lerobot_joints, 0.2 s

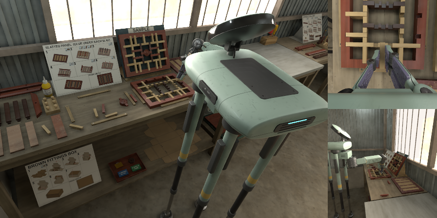R joints 78 107 -83 112 -48 81 -69, 622 -48 77, -9 41 -91, 98 21 0, 13. Torso joints 579. Base. Camera -547 612 861, 70 -34 -63, -35 -93 11
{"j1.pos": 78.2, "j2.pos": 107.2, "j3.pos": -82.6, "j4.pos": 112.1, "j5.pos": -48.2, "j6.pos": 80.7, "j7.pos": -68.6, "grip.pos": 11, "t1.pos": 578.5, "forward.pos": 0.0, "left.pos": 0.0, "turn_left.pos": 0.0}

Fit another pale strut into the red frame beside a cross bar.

{"j1.pos": 77.7, "j2.pos": 106.1, "j3.pos": -83.2, "j4.pos": 113.2, "j5.pos": -50.0, "j6.pos": 79.6, "j7.pos": -67.4, "grip.pos": 0, "t1.pos": 578.8, "forward.pos": -0.1, "left.pos": 0.0, "turn_left.pos": 0.0}
